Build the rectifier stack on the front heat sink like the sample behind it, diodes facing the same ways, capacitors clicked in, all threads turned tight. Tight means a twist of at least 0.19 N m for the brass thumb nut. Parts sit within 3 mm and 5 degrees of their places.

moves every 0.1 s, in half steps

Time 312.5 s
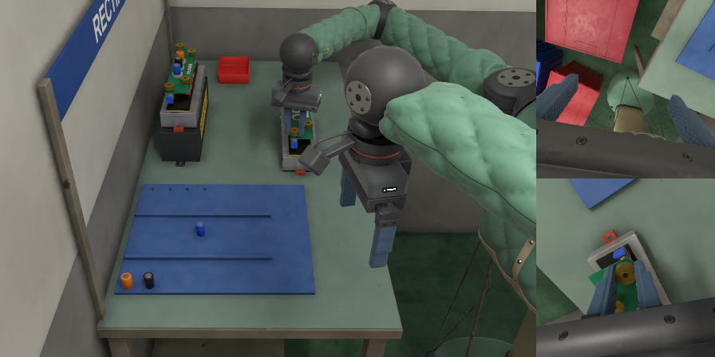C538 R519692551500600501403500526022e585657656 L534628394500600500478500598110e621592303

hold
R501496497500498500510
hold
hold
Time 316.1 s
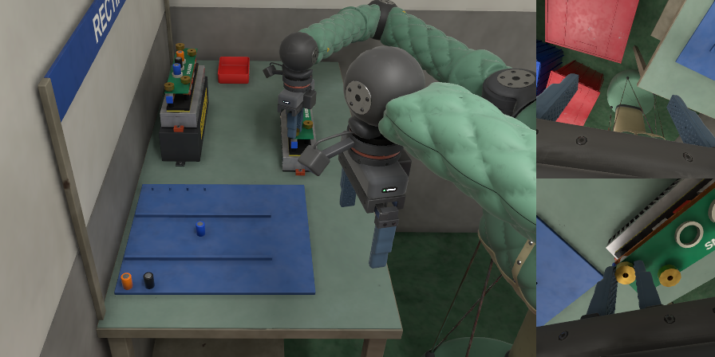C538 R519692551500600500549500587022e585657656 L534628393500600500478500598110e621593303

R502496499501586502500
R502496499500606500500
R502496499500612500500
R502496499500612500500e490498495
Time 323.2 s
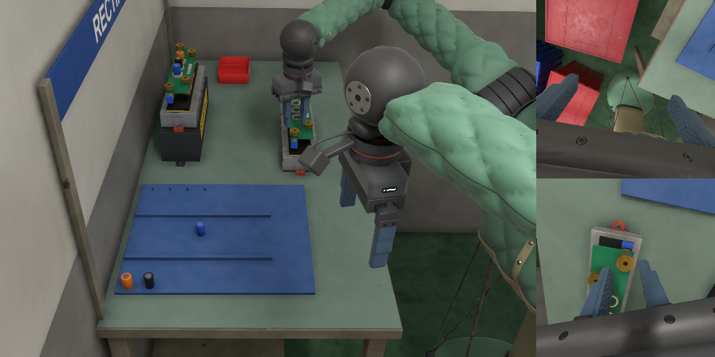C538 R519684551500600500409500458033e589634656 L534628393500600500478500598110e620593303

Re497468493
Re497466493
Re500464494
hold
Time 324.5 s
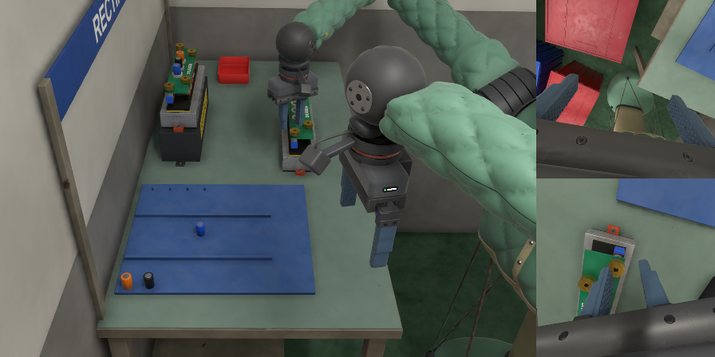C538 R515684546500600500413500450033e586625653 L534628394500600500478500598110e620593303

R446500424500464500500
R434504410500458500500
R428512401500456500500
R426522400499456503500e392444396
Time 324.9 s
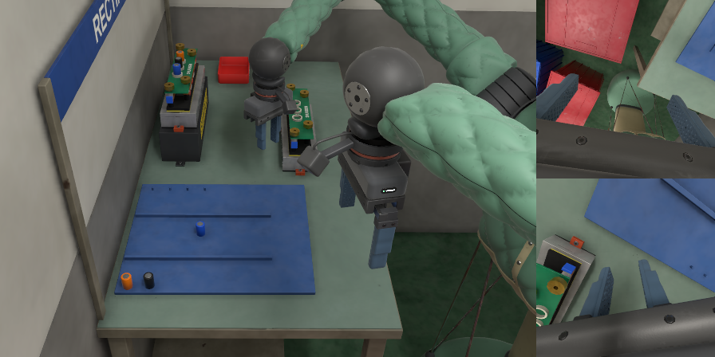C538 R502686530500600501429501429033e567612637 L534629393500600500478500598110e620593303

R425530400499454503500e393460393
R424532403498456501500e397476394
R424534403498456501500e401490392
R424534401499454503500e406498388
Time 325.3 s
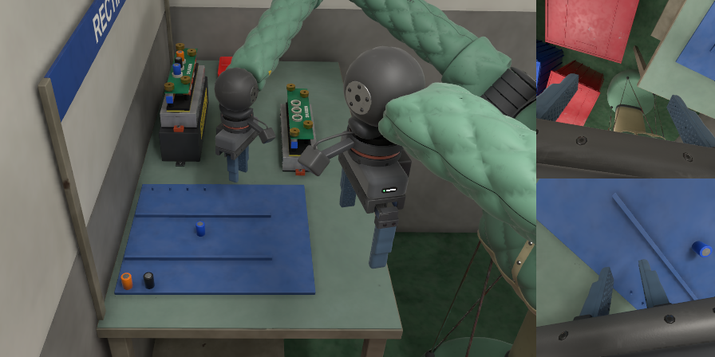C538 R484694506500600500460500408033e546605616 L534629393500600500478500598110e621592303

R424534403499454503500
R428532407501458502500
R440530422499462503500
R453526439499468503500
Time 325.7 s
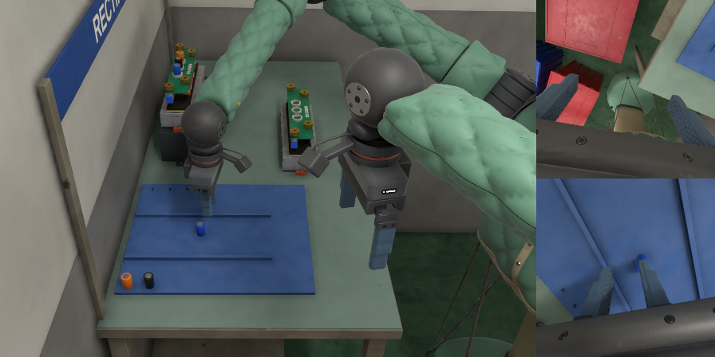C538 R470702488500600500489500401033e530608595 L534629393500600500478500598110e621593303

R469516465499480503500
R485506482500490500500
hold
hold
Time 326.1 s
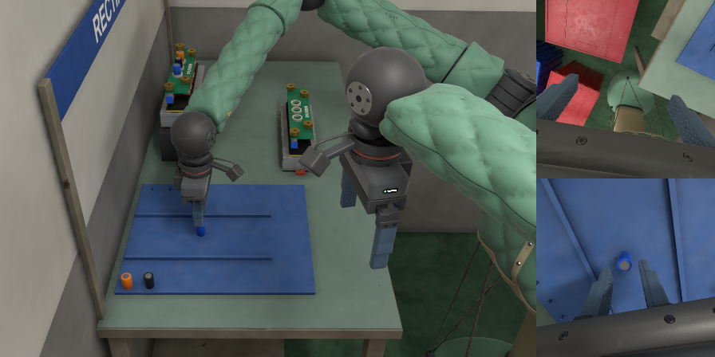C538 R466704484500600501496501400033e526610589 L534628393500600500478500598110e621593303

R501498502499500503500
hold
hold
R501496502500500500500
hold
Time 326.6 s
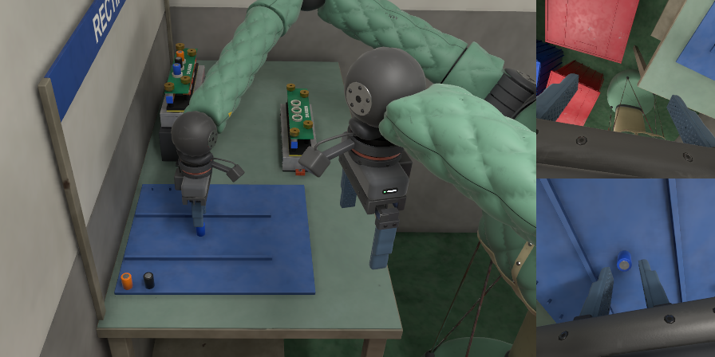C538 R466704484499600500497500400033e526610589 L534629393500600500478500598110e621593303

R501498502
R501502504
R501510504
R501520504499500498500e488512485
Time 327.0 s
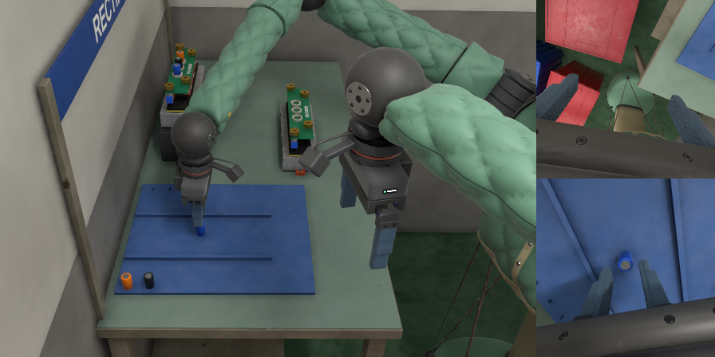C538 R466705484499600500497500400033e526611589 L534629393500600500478500598110e621593303

R501528502e485516484
R503528501
R503524501
R503514501
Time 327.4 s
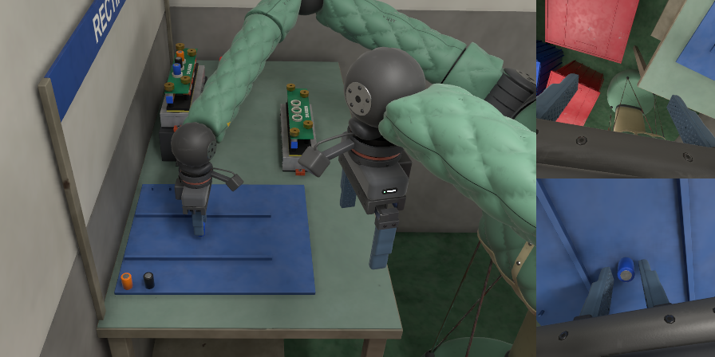C538 R466711484500600500497500400033e525613589 L534629393500600500478500598110e621592303

R503504501
hold
hold
R501498502500500500467
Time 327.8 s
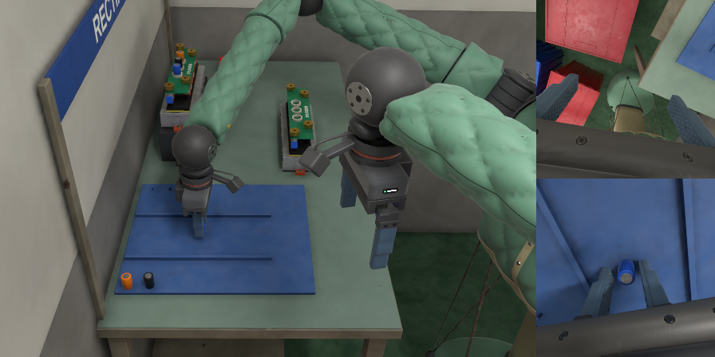C538 R466712484500600500497500400033e525613589 L534629393500600500478500598110e621592303

hold
hold
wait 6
R501498504
hold
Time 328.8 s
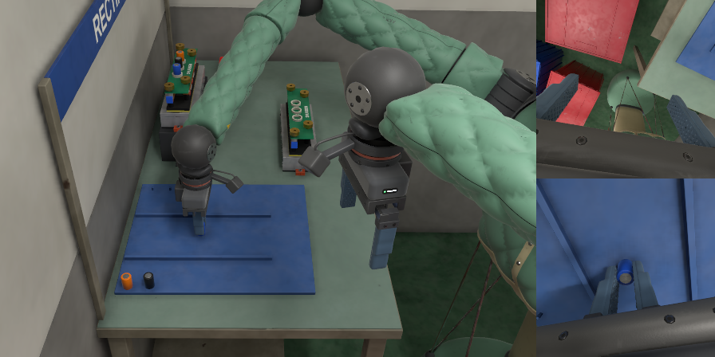C538 R466712485500600500497500400019e525613589 L534629393500600500478500598110e621592303

hold
R503498501
R503496501
R507490506500498500500
R512478515500492500500
R524450536500478500500
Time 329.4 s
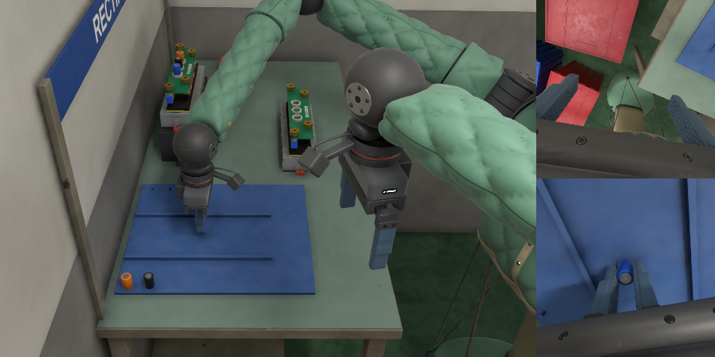C538 R467711486500600500499500400019e526613591 L534629393500600500478500598110e621592303

R540426560500466500500
R556410586500454500500e558484585
R566408601500446500500e571490597
R568410607500444500500e577504601
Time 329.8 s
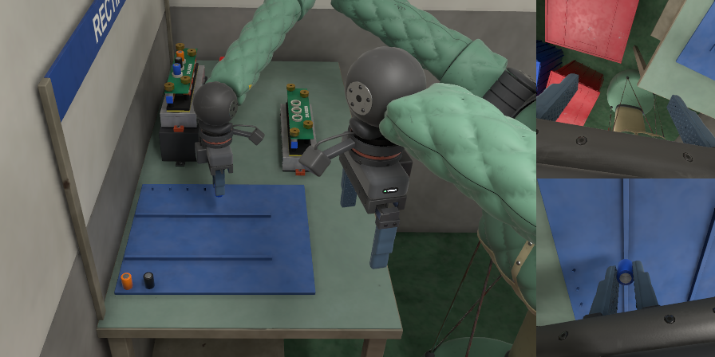C538 R477694502499600500530500405019e539609609 L534628393500600500478500598110e621592303

R570416610502442499500e582516602
R572440610501442497500e582528597
R571468608501444497500e580542592
R571486608502442499500e581556589
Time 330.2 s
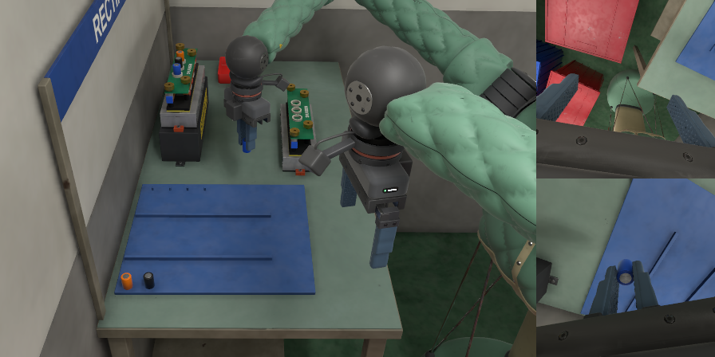C538 R490682522499600499562500422019e559615632 L534628393500600500478500598110e621593303

R572492610502442499500e587566587
R572498610502442499500e591574581
R571498608502444499500e594580573
R571498608502444499500e594586562
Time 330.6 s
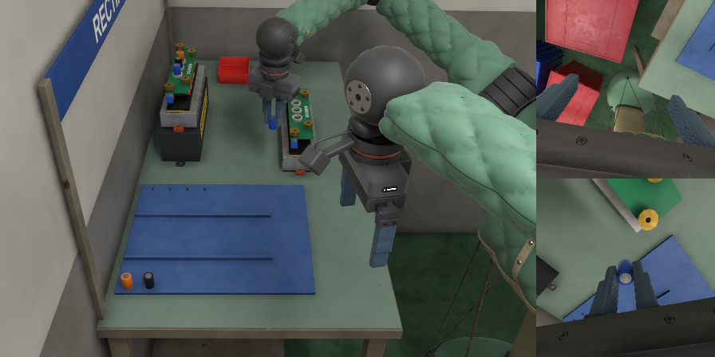C538 R505681545499600500589501455019e580631651 L534628394500600500478500598110e621593303

R570500604501444497500
R560504591501448497500
R549512573502456499500
R532514545502472499500
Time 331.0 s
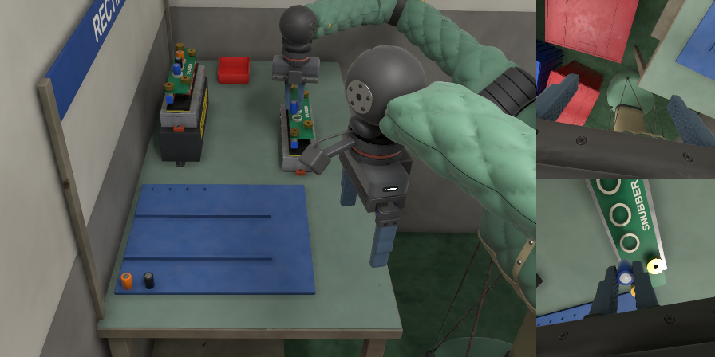C538 R519682567499600500600501495019e600651662 L534628394500600500478500598110e621593303

R517514521502486499500
R507508506
hold
R502498499
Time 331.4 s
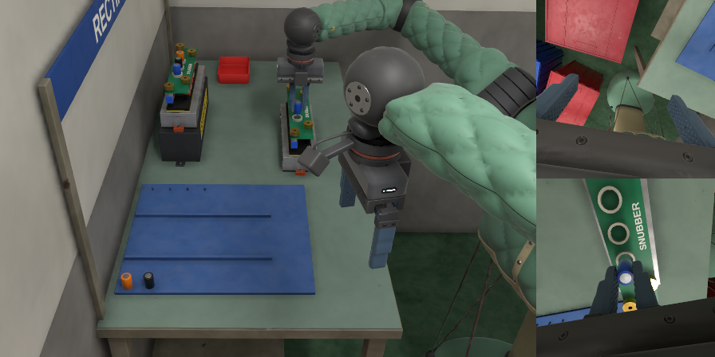C538 R521685570500600500600500502019e603654663 L534629393500600500478500598110e620593303

hold
hold
R502498499
R502500499
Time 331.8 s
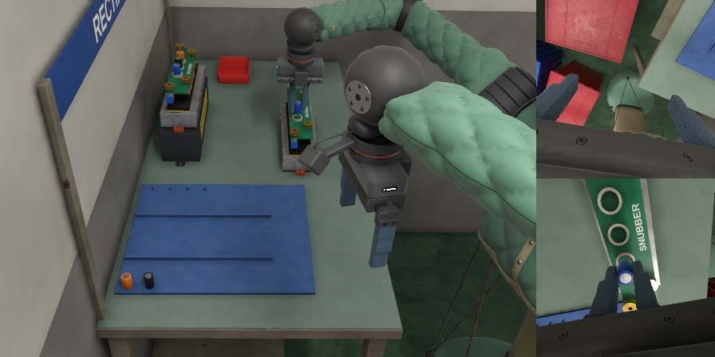C538 R521685571500600500600500501019e603654663 L534628394500600500478500598110e620593303

R504504499
R504508499
R502508499
R502508499
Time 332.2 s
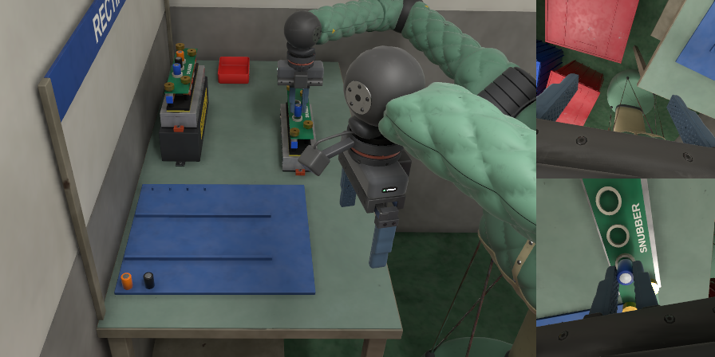C538 R521687571500600500600500501019e604655663 L534628394500600500478500598110e620593303

R502510499
R502510499
R502508499
R502506499
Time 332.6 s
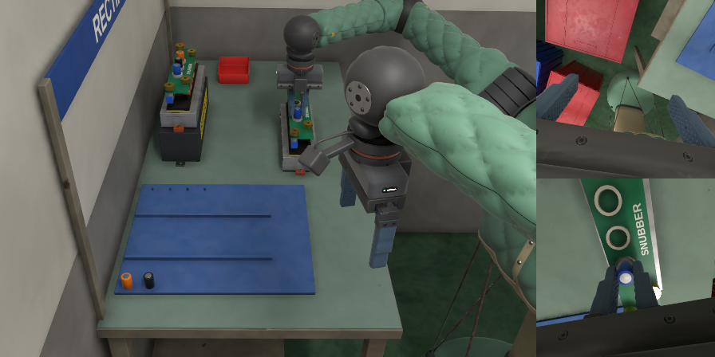C538 R521689571500600500600500501019e604656663 L534628393500600500478500598110e620593303

hold
hold
R502506499
R502512499
R502518499
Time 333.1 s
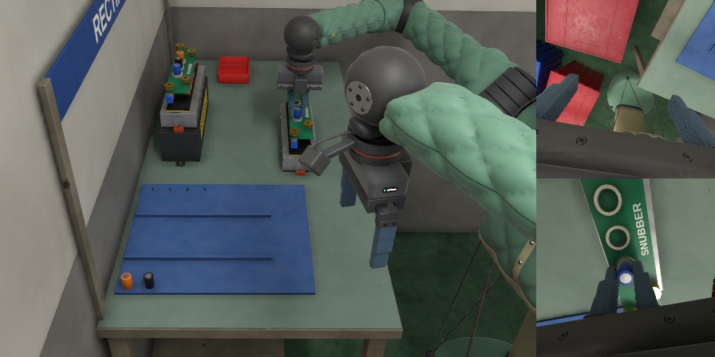C538 R521689570500600500600500501019e604656663 L534628393500600500478500598110e620593303

R503524501
R503526501
hold
hold
R503522501
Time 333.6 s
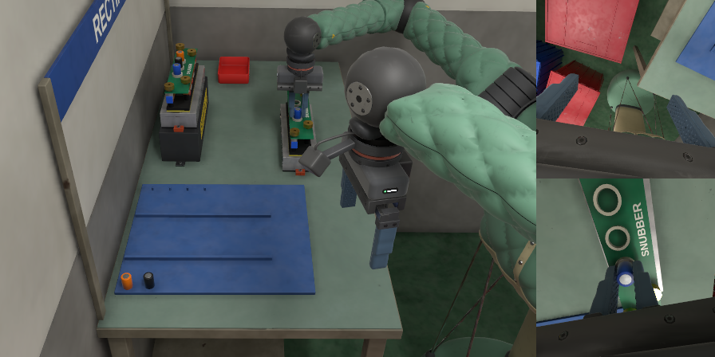C538 R521690570499600500600501501019e604656663 L534629393500600500478500598110e620593304

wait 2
R503518501
R503512501
R503504501
R503496501
hold
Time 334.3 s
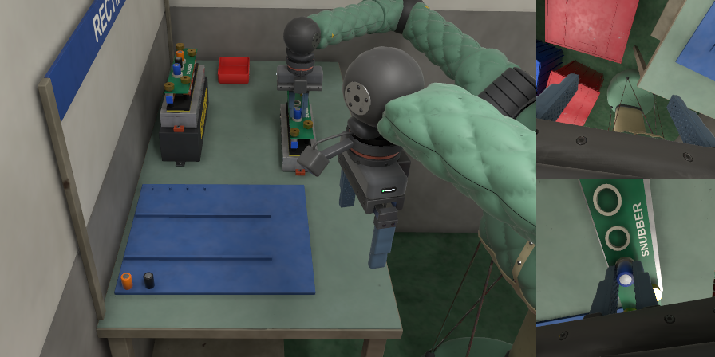C538 R521690570500600500600500501019e604656663 L534629393500600500478500598110e620593304

R504494500
hold
hold
R502494499500500500510
R502494499500500500506
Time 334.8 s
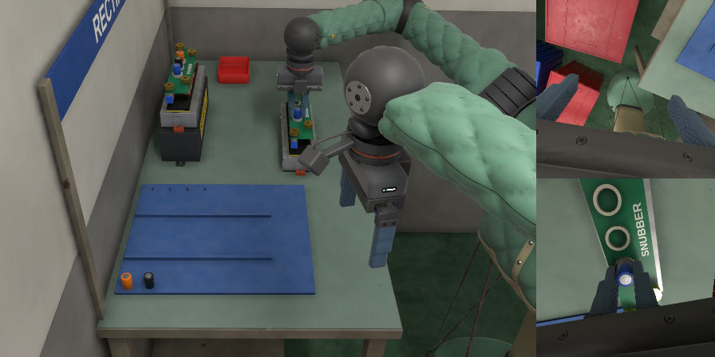C538 R521690570500600500600500501022e604656663 L534628393500600500478500598110e620593303

hold
hold
R504492499
R504484499
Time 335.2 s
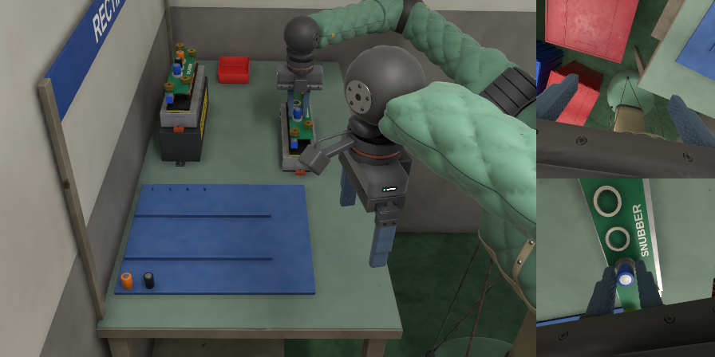C538 R521689571500600500600500501025e604656663 L534628394500600500478500598110e620593303

R502466499
R501444497
R500440494502498499500
R494454485500494500500
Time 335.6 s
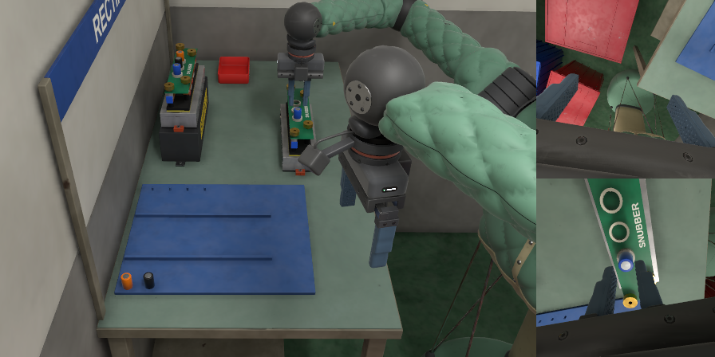C538 R521682571500600500600500501025e602653662 L534628394500600500478500598110e620593303

R482474464500488500500
R466488440500478500500
R451496416502472499500
R443498400500468500500
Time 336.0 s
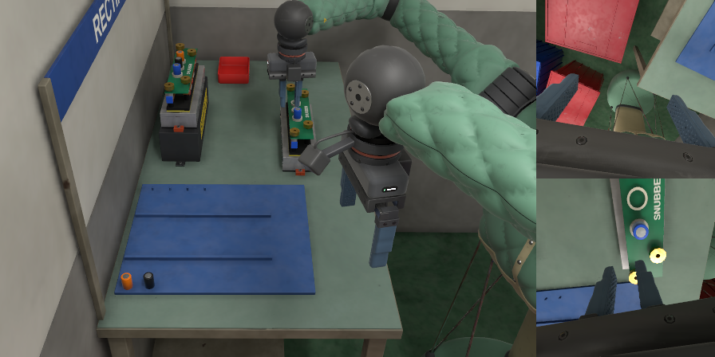C538 R514677559500600501599500516025e589641657 L534628394500600500478500598110e620593303

R437498391500466500500e388412431
R436496389500464500500e389416422
R436494388498464501507e391428415
R436496388498464501500e395436410
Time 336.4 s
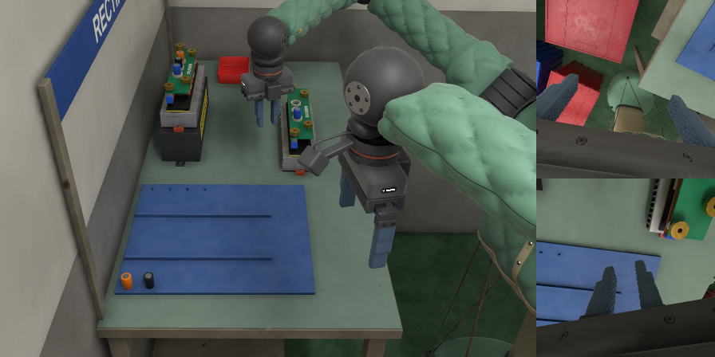C538 R500677536501600501591499541025e567625642 L534629393500600500478500598110e620593303

R435498390499464503500
R437496391499464503500
R436496388498464501500
R435498390500466500500e409472391
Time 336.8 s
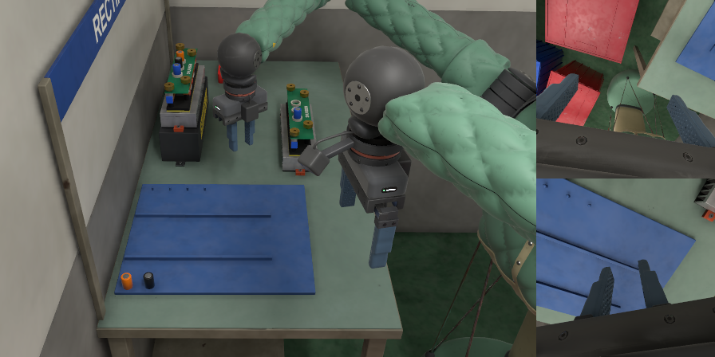C538 R487677515500600501579499561032e548615622 L534628393500600500478500598110e620593304

R434498388500464500500e413476385
R435496390499464503500e420486385
R435500390499464503500e424496384
R434504388498464501500e426504378
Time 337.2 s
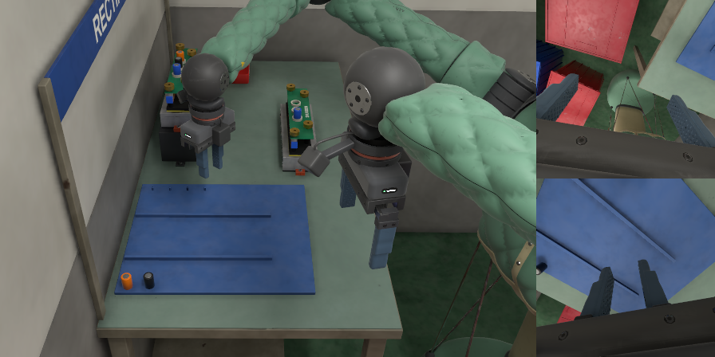C538 R471678488500600501558499582032e531611599 L534628393500600500478500598110e621592303

R436522394498466501500e431518381
R436546394499466503500e431534376
R434564395499464503500e435546375
R434576395498464501500e441554373
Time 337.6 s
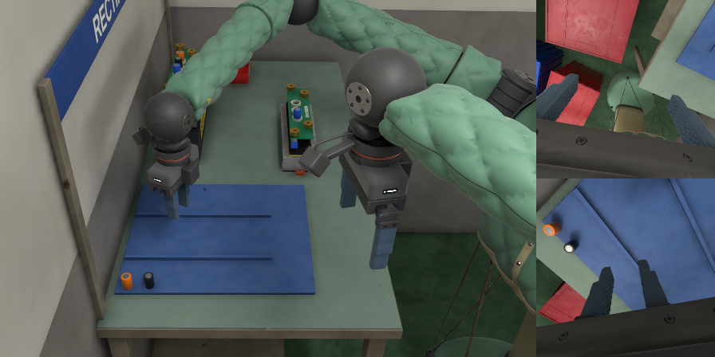C538 R459685468501600500538499592032e518616574 L534629393500600500478500598110e621593303

R441574407500468500500
R450570419499472503500
R463554443499478503500
R479532472499486503500
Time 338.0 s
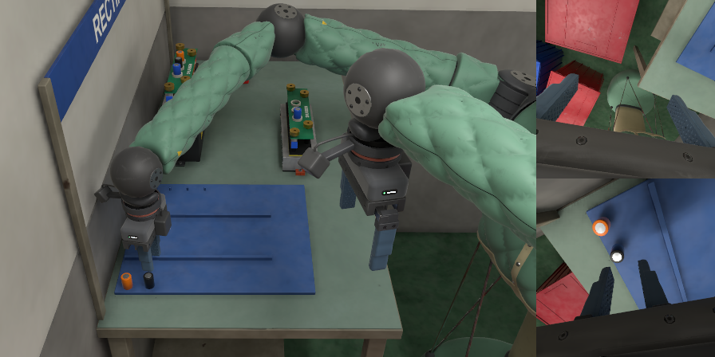C538 R446702447501600500515499599032e510625555 L534629393500600500478500598110e621593303

R491512493
hold
hold
hold
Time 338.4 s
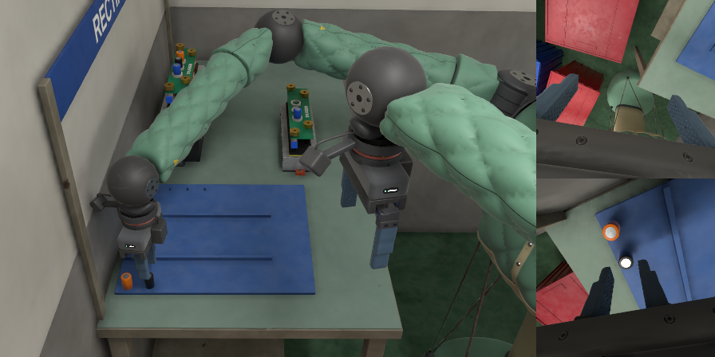C538 R445704445500600500512500599032e510627553 L534628393500600500478500598110e621592303

hold
hold
hold
R502496506
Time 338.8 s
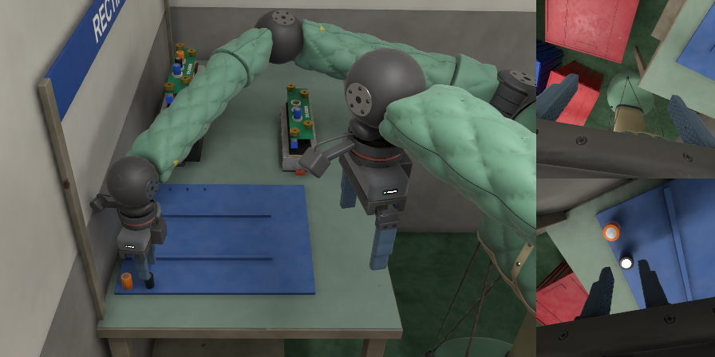C538 R445704445500600500512500599032e510627553 L534629393500600500478500598110e621593303

hold
hold
hold
R501500502
R501506502
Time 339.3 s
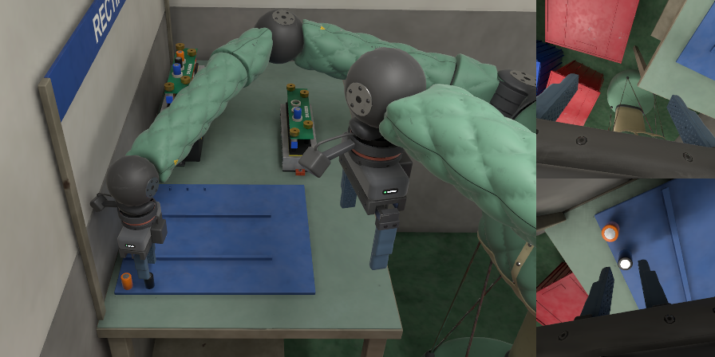C538 R445704446500600500512500599032e510627553 L534629393500600500478500598110e621593303

R501516502
R501526502
R501530502
R501528502
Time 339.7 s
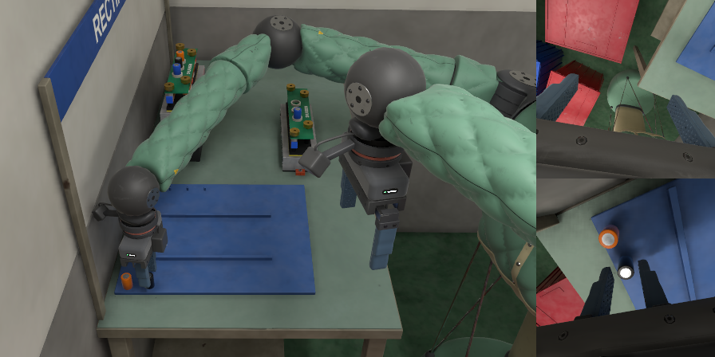C538 R444710446500600500512500599032e509630553 L534629393500600500478500598110e621593303

R501518502
R503510503
R503502503
hold
R501498502500500500469
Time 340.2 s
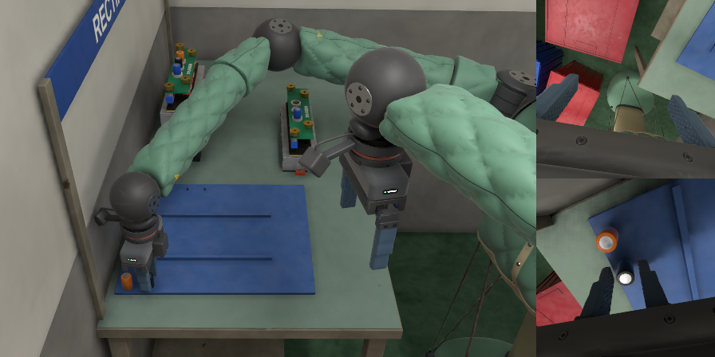C538 R444712446500600500512500599032e509631553 L534629393500600500478500598110e621593303

hold
hold
hold
hold
hold
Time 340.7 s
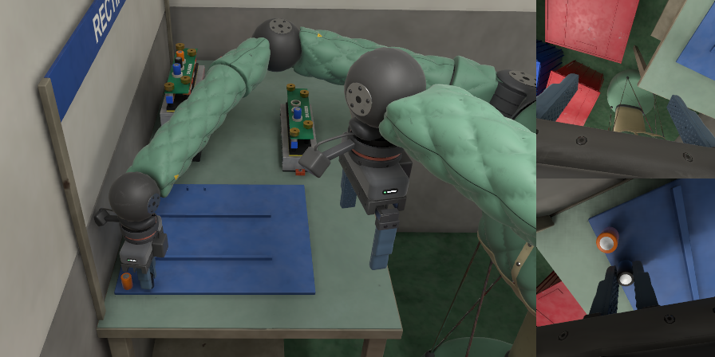C538 R444713446500600500512500599019e509631552 L534629393500600500478500598110e621593303

R505488507
R510476515
R521452537500498500500e509482529
R534430560e518466553
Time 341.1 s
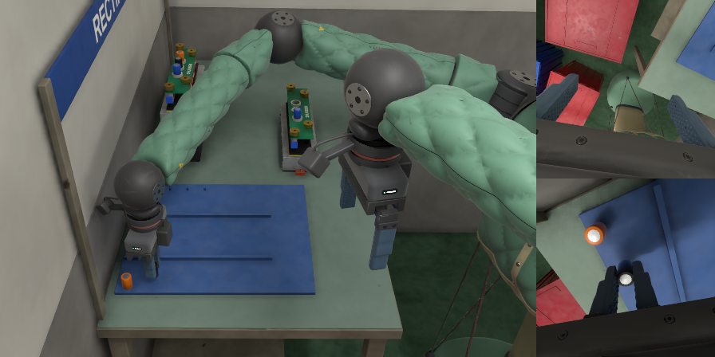C538 R447706451500600500511500599019e510629557 L534629393500600500478500598110e621592303

R548410587500498500500e529458583
R560408601500496500500e535466598
R562408607e544466603
R562412611501496497500e550468603
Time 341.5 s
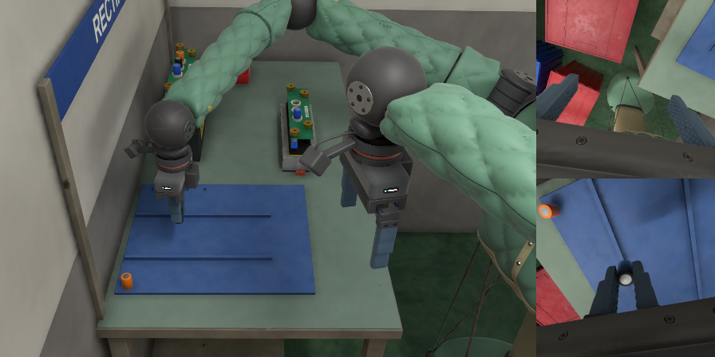C538 R458690469499600500510500600019e519618579 L534628393500600500478500598110e621592303

R561426609
R563440611501498497500
R563464611499496498500
R562484611500496500500e559514598
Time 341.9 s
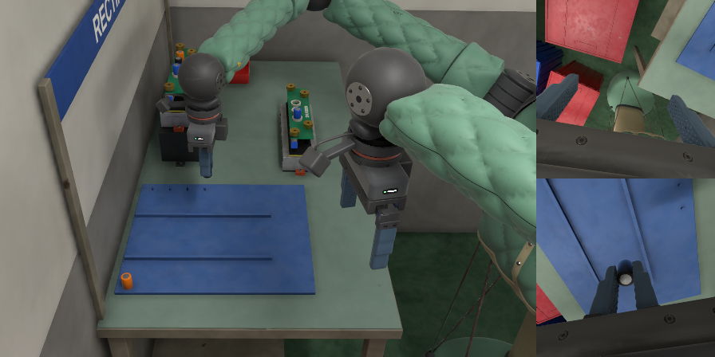C538 R472677495500600500507500600019e532616603 L534629393500600500478500598110e621593303

R564496613e562520596
R564496611502498499500e565524591
R563498609501496497500e568530588
R563498609e573534586
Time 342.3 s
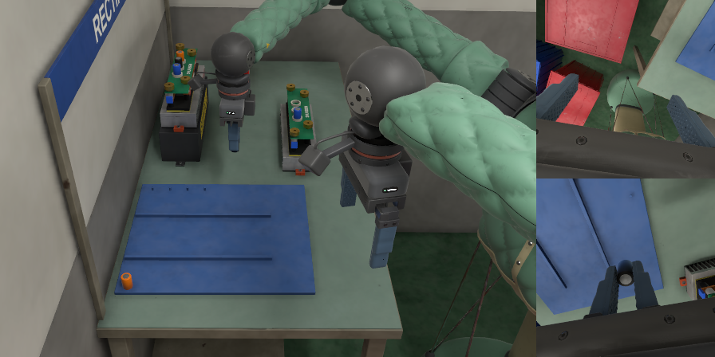C538 R485677518500600500505500600019e548620625 L534628393500600500478500598110e621593303

R564498611502496499500e580540587
R563496609500496500500e582544580
R562496607e584548575
R565496610502498499500e592554574
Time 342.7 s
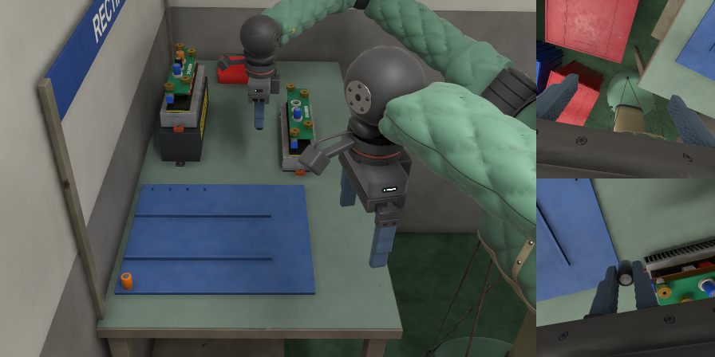C538 R497677539500600499503501600019e568630644 L534628394500600500478500598110e621592303

R565498608502496499500e591560564
R563498609e596562560
R561496605501496497500
R562496607
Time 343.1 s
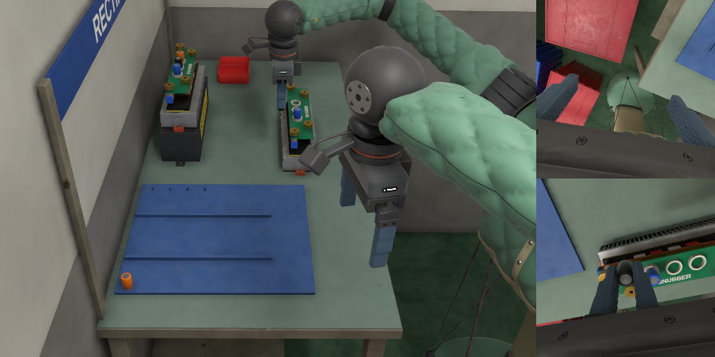C538 R512677565500600500500500600019e590644657 L534628394500600500478500598110e621593303

R558500596502496499500
R548506580
R533518552
R518532532
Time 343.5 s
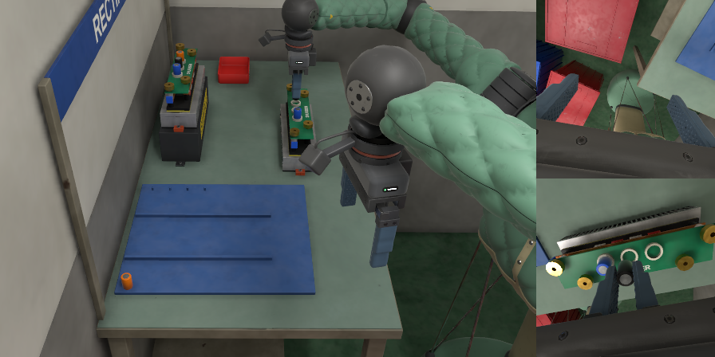C538 R520680580500600500498500600019e607656664 L534628394500600500478500598110e621593303

R509532512
R505520502
R502506499
hold
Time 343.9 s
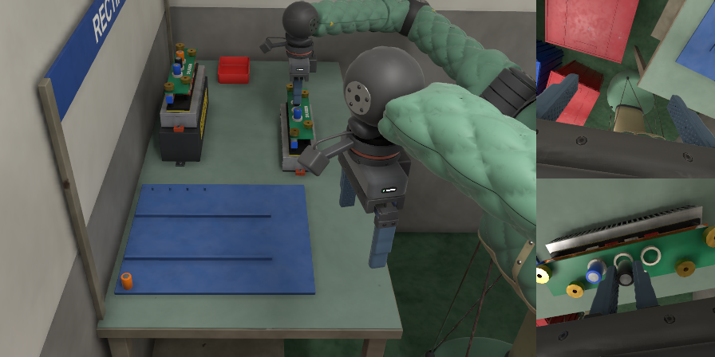C538 R520685581500600500498500600019e610659664 L534628394500600500478500598110e620593303

hold
R503496497
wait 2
R503496497
R504496494
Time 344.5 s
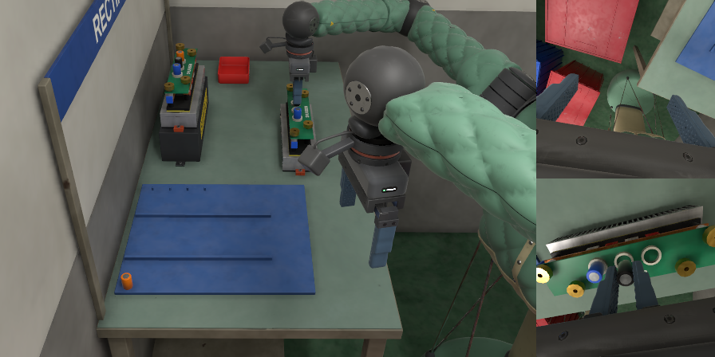C538 R521685580500600500498500600019e610659664 L534628394500600500478500598110e620593303

hold
hold
R501496497
hold
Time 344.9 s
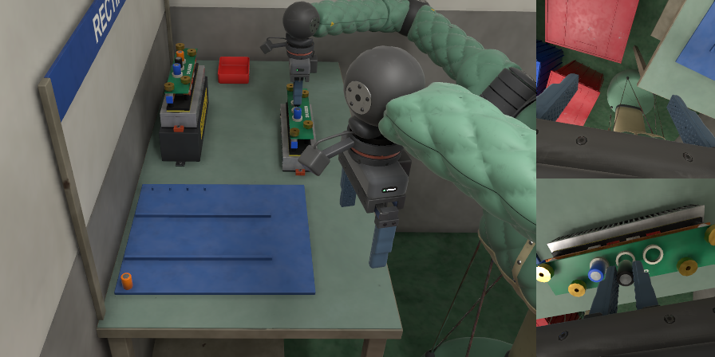C538 R521685580500600500498500600019e610658664 L534628394500600500478500598110e620593303

hold
R502498499
R502500499498500501500
R502504499
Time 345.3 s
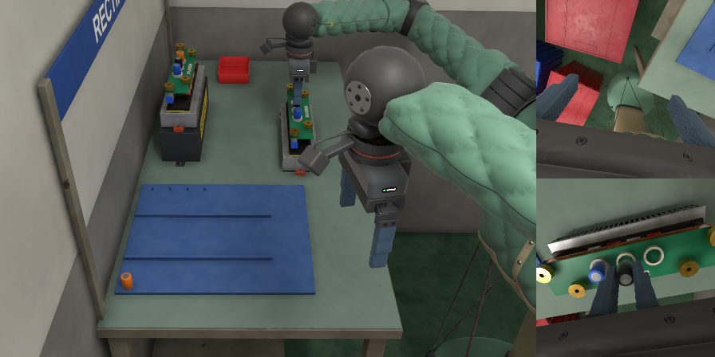C538 R521685580500600499498501600019e610658664 L534628394500600500478500598110e620593303

R504508499
R504510499
R502510499
R502510499
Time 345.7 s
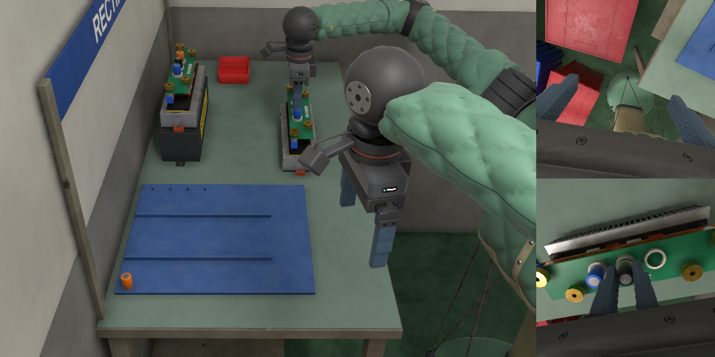C538 R521688580500600499498501600019e610659664 L534628394500600500478500598110e620593303

R503510497
R503508497
R502504499
hold
